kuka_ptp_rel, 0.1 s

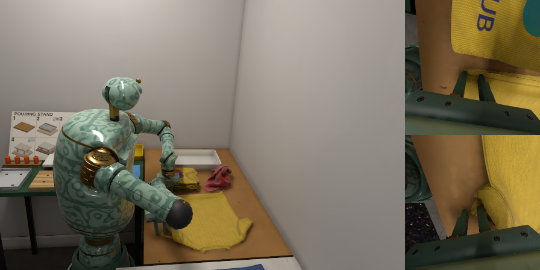R joints 83 26 -113 135 -159 99 -17, 283 -85 15, 12 1 -99, 97 22 12, 21. L joints 69 58 -96 139 86 -98 30, 291 210 15, 0 -1 -100, 99 10 0, 25. Torso joints 297. Base. Camera 357 -1231 878, 6 94 -34, 100 -4 7

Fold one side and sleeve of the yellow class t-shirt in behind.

R: PTP_REL {A1 -0.06, A2 -0.08, A3 0.02, A4 -0.23, A5 0.05, A6 -0.10, A7 -0.08}
L: PTP_REL {A1 -0.09, A2 0.02, A3 0.05, A4 -0.30, A5 -0.10, A6 0.23, A7 -0.37}
